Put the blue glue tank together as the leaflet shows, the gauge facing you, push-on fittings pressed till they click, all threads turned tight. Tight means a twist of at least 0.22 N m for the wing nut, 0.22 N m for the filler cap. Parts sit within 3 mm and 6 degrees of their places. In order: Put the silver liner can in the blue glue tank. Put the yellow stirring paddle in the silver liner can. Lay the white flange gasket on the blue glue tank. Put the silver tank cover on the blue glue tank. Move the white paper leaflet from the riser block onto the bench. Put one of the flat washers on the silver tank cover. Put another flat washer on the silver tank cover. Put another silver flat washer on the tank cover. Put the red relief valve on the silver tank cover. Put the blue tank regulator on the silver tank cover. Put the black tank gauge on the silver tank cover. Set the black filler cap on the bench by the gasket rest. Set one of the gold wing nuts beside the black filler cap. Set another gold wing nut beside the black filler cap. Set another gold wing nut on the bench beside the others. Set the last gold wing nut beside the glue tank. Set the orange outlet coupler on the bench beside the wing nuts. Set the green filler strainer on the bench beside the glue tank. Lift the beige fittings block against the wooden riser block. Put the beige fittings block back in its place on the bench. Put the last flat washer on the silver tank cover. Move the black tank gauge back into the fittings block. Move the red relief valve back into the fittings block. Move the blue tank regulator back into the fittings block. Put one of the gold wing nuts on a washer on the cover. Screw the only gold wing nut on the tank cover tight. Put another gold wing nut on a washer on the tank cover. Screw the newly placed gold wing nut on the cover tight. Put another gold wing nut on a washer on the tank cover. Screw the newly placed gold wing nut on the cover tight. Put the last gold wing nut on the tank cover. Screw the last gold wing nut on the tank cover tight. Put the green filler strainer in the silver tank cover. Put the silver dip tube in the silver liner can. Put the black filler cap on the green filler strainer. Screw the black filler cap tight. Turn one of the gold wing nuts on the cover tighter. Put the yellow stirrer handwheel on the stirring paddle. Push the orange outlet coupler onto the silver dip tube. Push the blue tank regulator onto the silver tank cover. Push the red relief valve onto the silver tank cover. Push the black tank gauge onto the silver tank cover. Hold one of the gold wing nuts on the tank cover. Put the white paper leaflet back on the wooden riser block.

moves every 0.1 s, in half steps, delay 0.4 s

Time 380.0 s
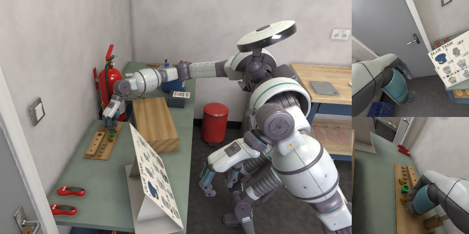C535 R414743578495599490447489416000t522546653i525569655m509554593e521691671 L536654392500600500595500532040t521473653i530412655m506412654e634685380

Rt501513495i501491496m500500496
Rt502514495i501493496m500500496
R500500500t502513496i501494497m500500496
Rt502513496m500500496
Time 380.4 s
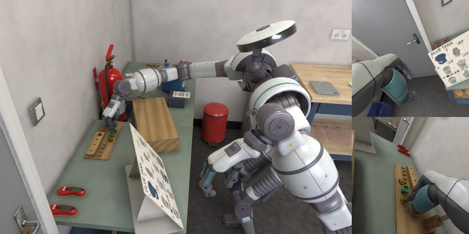C535 R414743578495599490447489416000t521546654i525566655m509554592e521691671 L536654392500600500595500532040t521473653i530412655m506412654e634685380

hold
R500484500t502510497i502489496m500500496
R502458499500502500500
R514432501500506500500m500500496
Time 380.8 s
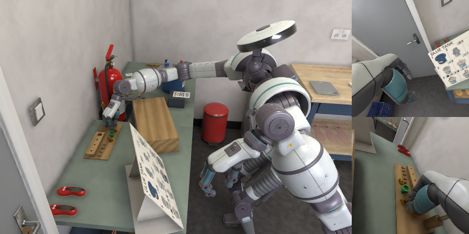C535 R414743578495599490447489416000t521547653i525566655m509554587e521691671 L536654392500600500595500532040t521473653i530412655m506412654e634685380

R538418502500514500500e518458540
R561414507500518500500
R578418514500522500500m500502498
R589430524499526498500
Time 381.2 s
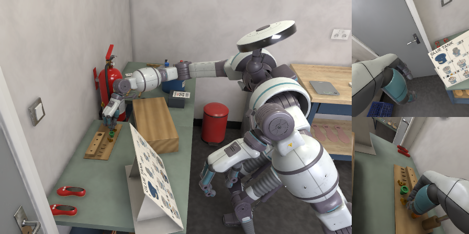C535 R414741578495599490447489416000t521548652i525567655m509554583e520690672 L535654392500600500595500532040t521473653i530412655m506412654e634685380

R592436534499530498500
R589444545499534498500
R585452554499536498500e575460566
R577462560499538498500e574460560
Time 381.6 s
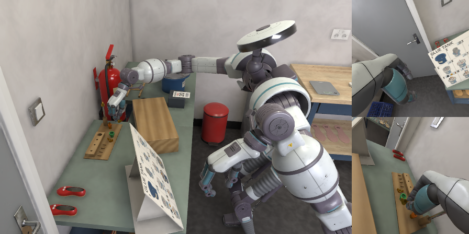C535 R422725579494599491439489422000t521548653i525567655m509554580e527682682 L536654392500600500595500532040t521473653i530412655m506412654e634685380

R567468564499538498500
R559478566501540497500
R549482569501540497500
R541488571501540497500
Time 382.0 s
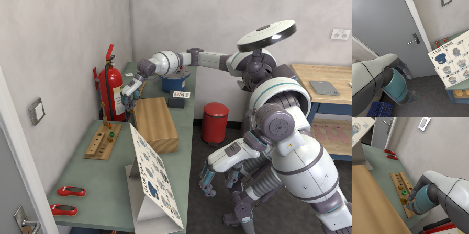C535 R443711589492599492420489440000t521548653i525567655m509556579e541675696 L536654392500600500595500532040t521473653i530412655m506412654e634685380

R537494571501538497500
R533498573502538499500
R528502576502540499500
R526506577502540499500
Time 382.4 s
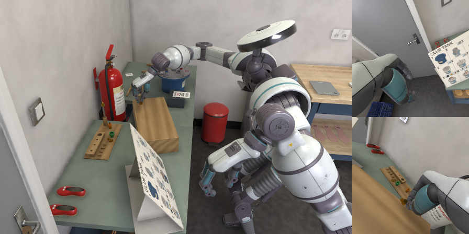C535 R454706600490599494408489462000t521548653i525567655m509556579e555668705 L536654392500600500595500532040t521473653i530412655m506412654e634685380

R522510577502540499500
R519514581500540500500
R517520584500540500500t503510497
R517524589502540499500
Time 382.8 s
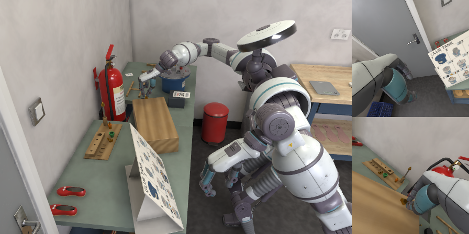C535 R462705615489599497401489488000t521548653i525567655m509556579e567664711 L536654392500600500595500532040t521473653i530412655m506412654e634685380

R517532593502540499500
R515540597502538499500
R514550600502536499500
R512560596502532499500
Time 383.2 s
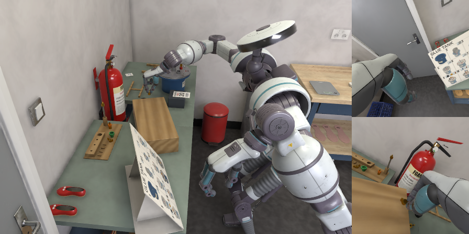C535 R466708634489599500403489521000t521548653i525567655m509556579e577659715 L536654392500600500595500532040t521473653i530412655m506412654e634685380

R513570589502528499500
R513582577502524499500
R513592561500522500500
R509588541501518502500
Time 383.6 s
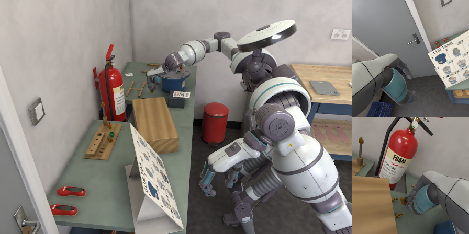C535 R470715654490599503412490546000t521548653i525567655m509556579e586655717 L536654392500600500595500532040t521473653i530412655m506412654e634685380

R503574519501510502500
R502550504502504499500
hold
hold
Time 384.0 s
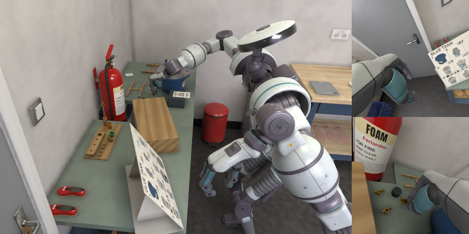C535 R472729669491599505420490560000t521548653i525567655m509556579e590654717 L536654392500600500595500532040t521473653i530412655m506412654e634685380

R500498500
hold
R500504500
R500506500
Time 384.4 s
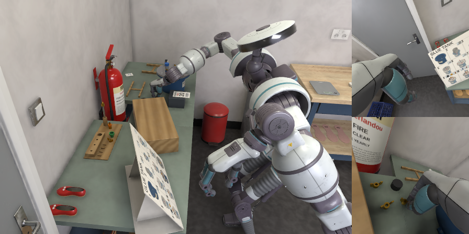C535 R473743672491599506425490565000t521548653i525567655m509556579e588657717 L535654392500600500595500532040t521473653i530412655m506412654e634685380

R500510500
R500510500
R500510500
R500508500
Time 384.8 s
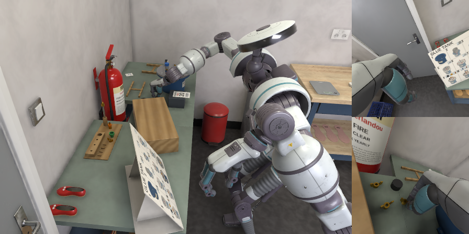C535 R473743672491599506425490565000t521548653i525567655m509556579e588657717 L536654392500600500595500532040t521473653i530412655m506412654e634685380

R500508500
R500500500
hold
hold
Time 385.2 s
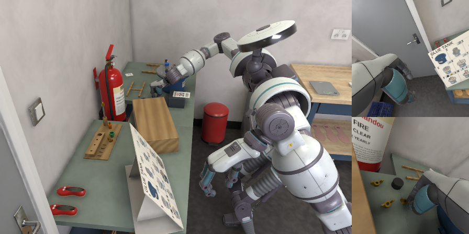C535 R473745672491599506424490565000t521548653i525567655m509556579e588658717 L536654392500600500595500532040t521473653i530412655m506412654e634685380

Rt504510497
hold
hold
Rt503507498i501492497
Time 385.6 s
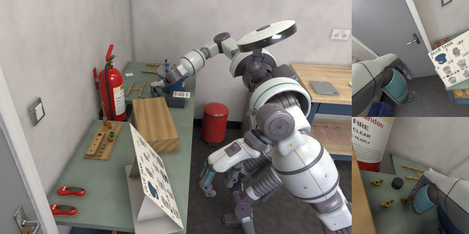C535 R473745673491599506424490565000t521548653i525567655m509556579e588658717 L536654392500600500595500532040t521473653i530412655m506412654e634685380

Rt501503499i501497499
Rt500499500i500501500
hold
Rt500499500i500501500
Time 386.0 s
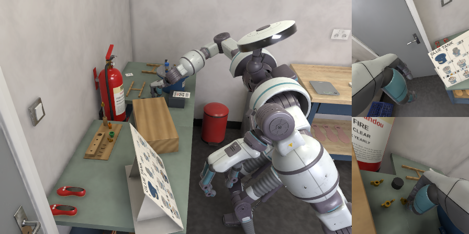C535 R473745673491599506424490565000t522548653i525567655m509556579e588658717 L536654392500600500595500532040t521473653i530412655m506412654e634685380

Rt500499500i500501500
Rt500497500i499503500
Rt500494500i499506499m500499504
Ri499505500m500498508
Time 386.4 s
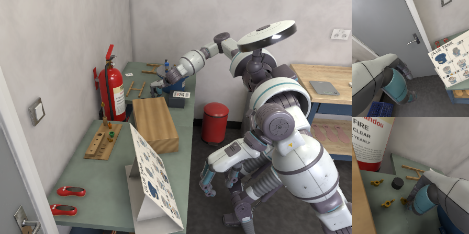C535 R473745672491599506424490565000t521547653i525569655m509556579e588658717 L536654392500600500595500532040t521473653i530412655m506412654e634685380

Rt500497500m500499506
R500494500m500497506
R499472498t500499501m500498505
R496446493500496500500i500501500
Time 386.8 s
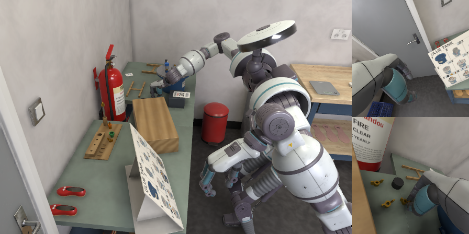C535 R473745672491599506424490565000t521544653i524571655m509556579e588658717 L536654392500600500595500532040t521473653i530412655m506412654e634685380

R486426475501490502500m500500503
R477418453500484500500m500501502
R466422434500480500500m500501502
R458430425500476500500m500501502
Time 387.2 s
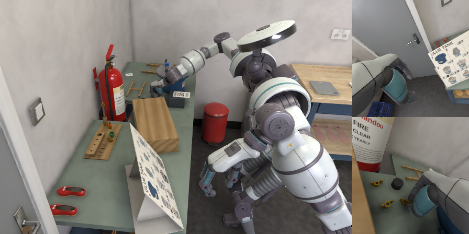C535 R473743672491599506424490565003t521541653i524575655m509552588e588658717 L535654392500600500595500532040t521473653i530412655m506412654e634685380

R455440418500472500500m500501502
R453446414500470500500
R453454411498466501500
R452460412498464501500e441526480
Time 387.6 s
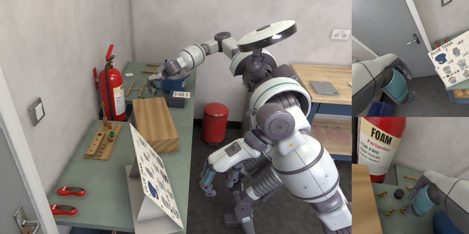C535 R469727664490599505419489557004t521540654i524576655m509553591e586657717 L536654392500600500595500532040t521473653i530412655m506412654e634685380

R454468416500462500500e444520481
R456472419500462500500
R460478424498462501500
R462484427498462501500
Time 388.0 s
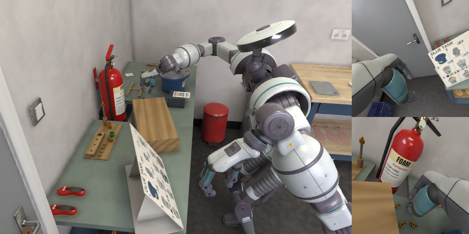C535 R459716647490599503408489538005t521540654i524576655m509554593e575664714 L536654392500600500595500532040t521473653i530412655m506412654e634685380

R461486430498460501500
R461490430498460501500
R462492432498462501500
R461496430498462501500
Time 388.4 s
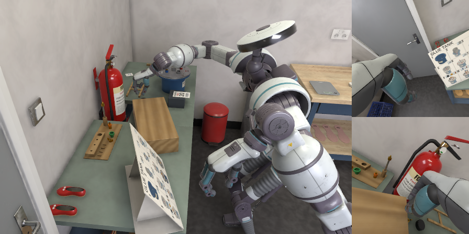C535 R450710630490599501401490513005t521540654i524576655m509554593e564669709 L536654392500600500595500532040t521473653i530412655m506412654e634685380

R461496430498462501500e448514467
R460500428498462501500e447512465
R459504426498462501500
R458508423498462501500
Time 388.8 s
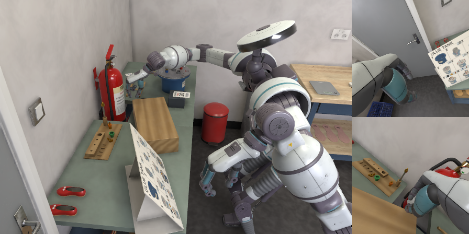C535 R442708615490599497402490485005t521540654i524576655m509554593e553673704 L536654392500600500595500532040t521473653i530412655m506412654e634685380

R455514418500462500500
R453518414501462502500
R452526408499464503500
R452532408498466501500e433522428
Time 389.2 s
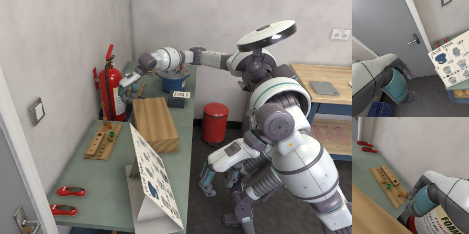C535 R434707600491599494410489459005t521540654i524576655m509554593e542676696 L536654392500600500595500532040t521473653i530412655m506412654e634685380

R450540409498470501500e434522422
R452550412500472500500e440524421
R457564418500476500500
R462570432499480503500
